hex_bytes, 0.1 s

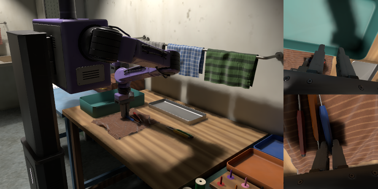R -94 516 1207, 0 100 0, -79 0 -61, 13. L -127 374 1368, 0 100 0, 80 0 60, 28. Base. Camera 536, 0 32 95, 100 1 0

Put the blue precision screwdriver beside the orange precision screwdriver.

8018097FE800800800B3D800800800800800800B3E800800800
